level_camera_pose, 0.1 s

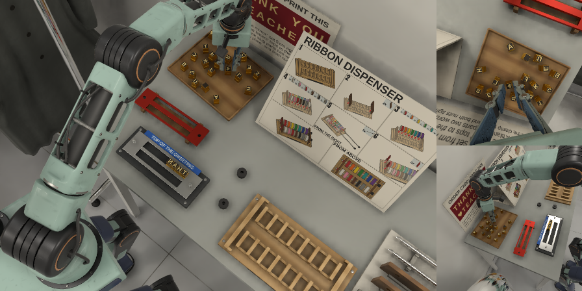R 61 1069 707, 0 100 1, -100 0 6, 22. Camera 1129, 3 92 39, 100 -3 0
R515767427500600501400500506022

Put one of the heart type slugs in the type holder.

R515771427500600501400500506022
